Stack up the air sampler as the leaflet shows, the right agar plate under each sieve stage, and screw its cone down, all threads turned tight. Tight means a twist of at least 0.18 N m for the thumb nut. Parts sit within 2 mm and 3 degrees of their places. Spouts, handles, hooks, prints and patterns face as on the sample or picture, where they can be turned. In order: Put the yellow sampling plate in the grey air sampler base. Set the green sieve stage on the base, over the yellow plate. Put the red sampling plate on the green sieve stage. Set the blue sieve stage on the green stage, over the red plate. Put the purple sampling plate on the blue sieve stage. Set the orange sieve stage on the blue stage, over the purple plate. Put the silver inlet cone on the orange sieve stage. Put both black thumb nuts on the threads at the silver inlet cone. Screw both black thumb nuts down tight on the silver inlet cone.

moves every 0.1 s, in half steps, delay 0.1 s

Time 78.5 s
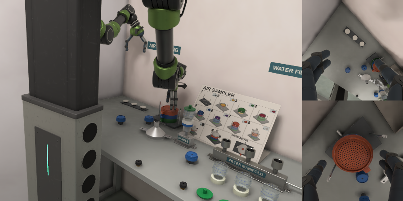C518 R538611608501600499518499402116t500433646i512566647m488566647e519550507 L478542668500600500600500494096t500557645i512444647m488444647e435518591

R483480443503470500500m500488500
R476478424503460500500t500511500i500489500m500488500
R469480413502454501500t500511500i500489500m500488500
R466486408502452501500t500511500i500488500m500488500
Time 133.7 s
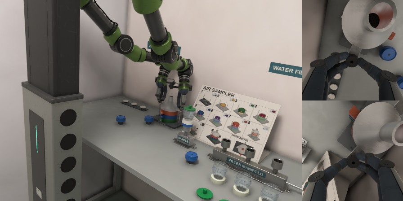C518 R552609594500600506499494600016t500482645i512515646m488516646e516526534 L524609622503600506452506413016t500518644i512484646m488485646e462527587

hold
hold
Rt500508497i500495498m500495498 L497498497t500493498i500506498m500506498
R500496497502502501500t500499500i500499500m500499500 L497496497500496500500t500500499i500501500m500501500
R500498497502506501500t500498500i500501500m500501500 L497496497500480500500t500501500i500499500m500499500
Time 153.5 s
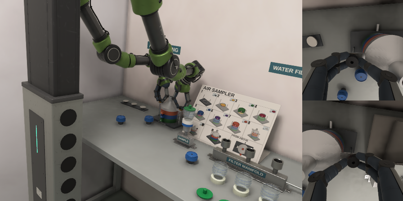C518 R552609595505600496581494441016t500483644i512515646m488516646e516539516 L524609622496600506557507418016t500518645i512485646m488485646e447540580

R500496497501632498500 L494498498497634500500
R500496497503632500500 L494498498499632502500
R500498497503632500500 L496496499499632502500
R500498497503626500500 L496496499499626502500
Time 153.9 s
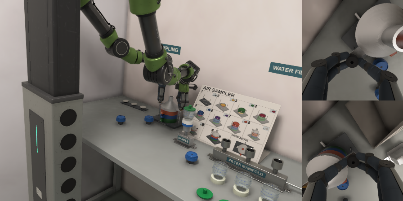C518 R552609595502600493529493404016t500482645i512515646m488516646e510545509 L524610622501600507495507400016t500518645i512485646m488485646e457532585

R498496499501592498500 L496496499499592502500
hold
L497496497502520501500
R497496500
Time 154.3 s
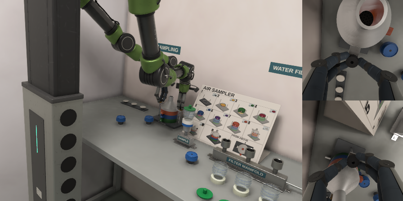C518 R553609595497600494472494404016t500482645i512515646m488516646e506547506 L524609622504600504442506419016t500518645i512485646m488485646e464525587

hold
hold
Rt500508497i500495498m500495498 L496498499t500492497i500506498m500506498
R497496497501494498500t500499500i500499500m500499500 L496498499500496500500t500501500i500501500m500501500
R497496497501480498500t500498500i500501500m500501500 L496496499500480500500t500502500i500499500m500499500
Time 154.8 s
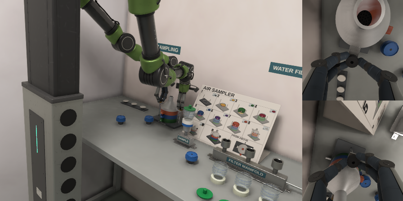C518 R553609595498600494470494405016t500482645i512515646m488516646e506547506 L524609622503600505441506420016t500518645i512485646m488485646e464525587

R497494497501458498500t500497500i500502500m500502500 L496494499500458500500t500502500i500497500m500497500
R497494497498422499500t500497500i500504500m500504500 L497494497500422500500t500503500i500496500m500496500
R496492499498392499500 L498494499500392500500
R497492500500370500500t500498500 L498494499500370500500m500498500
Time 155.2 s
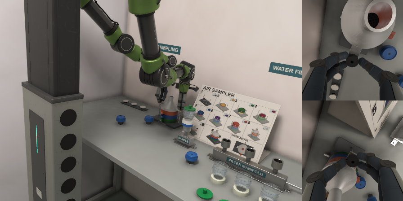C518 R552609594499600494490494401023t500478645i512518646m488518646e506547506 L524609622502600506458506410022t500521645i512482647m488482646e462527587

R497494500502360501500t500499500i500502500m500502500 L500492497500360500500i500497500m500497500
R497494500502356501500i500502500m500502500 L497494497500356500500i500497500m500497500
R498496499502356501500i500502500m500502500 L498496496498356499500
R497498497502356501500t500499500 L498498496500356497500t500501500
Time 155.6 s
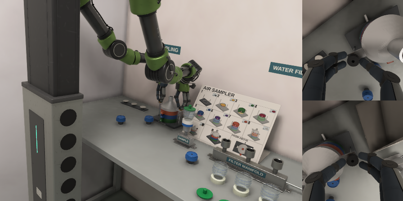C518 R552608594504600494560493420027t500477645i512521646m488521646e512543511 L524608623497600507530507405027t500523645i512479647m488479646e452536583

R497500497502356501500i500501500m500501500 L500500497500356497500
R497500497502356501500 L498502499501356498500m500499500
R497500497499356502500 L498502499501358498500
R497500497499356502500i500501500 L498502499501358498500
